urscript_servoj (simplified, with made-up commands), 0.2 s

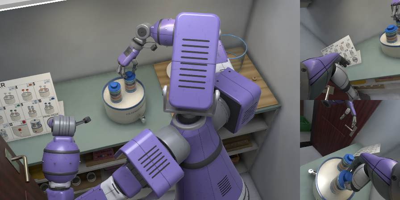R joints 105 43 -93 76 120 -61 -56, 547 -149 235, 0 0 -100, 18 98 0, 28, tips 15 25 124, 23 68 126, 6 68 125, -10 40 66. L joints 42 55 -8 131 52 -96 33, 427 266 280, 0 1 -100, -100 10 0, 96, tips 15 13 123, 21 -106 124, 4 -106 125, -13 -107 122. Torso joints 496. Base. Camera -299 445 1307, 48 -40 -78, -67 -74 -3
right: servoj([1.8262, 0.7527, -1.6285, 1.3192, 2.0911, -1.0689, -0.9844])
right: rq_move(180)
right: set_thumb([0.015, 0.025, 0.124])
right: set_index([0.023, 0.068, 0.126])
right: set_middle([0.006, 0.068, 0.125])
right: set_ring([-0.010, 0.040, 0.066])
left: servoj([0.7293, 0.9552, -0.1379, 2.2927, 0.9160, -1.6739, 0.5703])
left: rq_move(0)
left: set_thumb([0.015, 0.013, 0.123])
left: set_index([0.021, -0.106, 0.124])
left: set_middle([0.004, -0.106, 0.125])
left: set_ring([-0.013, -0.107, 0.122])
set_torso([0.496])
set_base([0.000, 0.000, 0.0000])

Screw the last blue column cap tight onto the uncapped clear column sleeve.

right: servoj([1.8291, 0.7501, -1.6312, 1.3206, 2.0875, -1.0675, -0.9765])
right: rq_move(226)
right: set_thumb([0.015, 0.036, 0.121])
right: set_index([0.023, 0.064, 0.124])
right: set_middle([0.006, 0.065, 0.123])
right: set_ring([-0.010, 0.040, 0.063])
left: servoj([0.7277, 0.9556, -0.1367, 2.2916, 0.9168, -1.6726, 0.5692])
set_base([0.000, 0.000, 0.0003])
